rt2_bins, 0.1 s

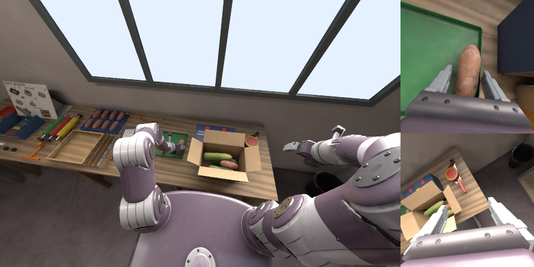R 331 -353 422, 45 -8 -89, -34 -94 -9, 94. L 522 242 37, 56 -21 -80, -8 -98 19, 69. Base. Head 8 53. Camera 16 10 906, 60 8 -80, 14 -99 0

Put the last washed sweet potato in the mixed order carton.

0 128 128 128 128 128 128 0 128 128 128 128 128 128 158 128 128 128 128 128
